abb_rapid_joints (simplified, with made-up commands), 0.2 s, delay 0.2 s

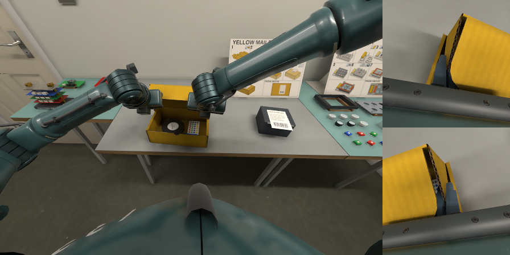R joints 123 8 -128 106 -109 59 113, 519 -31 938, 64 -6 -77, -13 -99 -2, 3. L joints 62 42 -58 119 39 -92 65, 527 170 944, 66 1 -75, 6 -100 4, 3. Torso joints 333. Base. Head 3 46. Camera 110 4 1263, 70 4 -72, 5 -100 0
T_ROB_R: MoveAbsJ [123.5,7.7,-128.3,106.4,-108.6,58.5,112.8], v10, fine, tool0;
T_ROB_R: g_MoveTo 2.8;
T_ROB_L: MoveAbsJ [61.9,42.4,-58.5,118.7,38.9,-91.7,65.4], v10, fine, tool0;
T_ROB_L: g_MoveTo 3.0;
Set_torso [333.3];
Set_base [0.0,0.0,0.0];
Set_head [2.9,45.7];

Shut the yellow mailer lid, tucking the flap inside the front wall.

T_ROB_R: MoveAbsJ [114.0,0.1,-132.9,115.1,-140.3,79.3,143.4], v200, fine, tool0;
T_ROB_R: g_MoveTo 4.2;
T_ROB_L: MoveAbsJ [48.1,47.7,-66.9,128.7,2.8,-80.4,79.9], v300, fine, tool0;
T_ROB_L: g_MoveTo 4.2;
Set_base [0.2,0.0,0.0];
Set_head [2.8,45.7];
